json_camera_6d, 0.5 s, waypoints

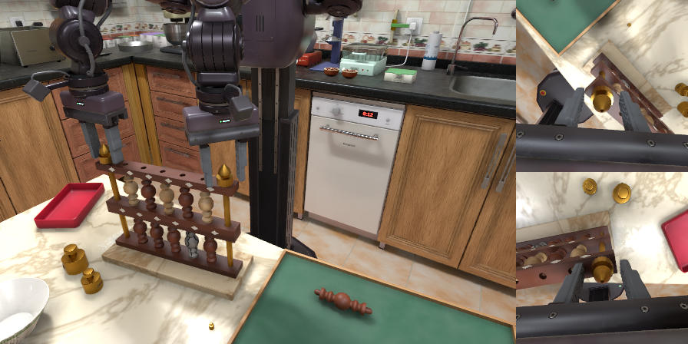R -295 -36 628, 1 87 49, -90 -21 39, 46. L -57 6 551, 1 88 48, -94 17 -30, 45. Base. Camera 512, -1 -87 -48
{"right": {"position": [-0.295, -0.036, 0.628], "rotation": [-0.439, 0.440, -0.783, -0.899, -0.207, 0.387], "gripper": 0.046}, "left": {"position": [-0.057, 0.006, 0.551], "rotation": [0.341, 0.453, -0.824, -0.940, 0.171, -0.295], "gripper": 0.045}, "base": [0.000, 0.000, 0.000]}

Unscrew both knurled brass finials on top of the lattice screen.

{"right": {"position": [-0.295, -0.035, 0.628], "rotation": [-0.538, 0.415, -0.734, -0.843, -0.255, 0.473], "gripper": 0.046}, "left": {"position": [-0.057, 0.006, 0.550], "rotation": [0.233, 0.470, -0.852, -0.973, 0.120, -0.200], "gripper": 0.045}, "base": [0.000, 0.000, 0.000]}
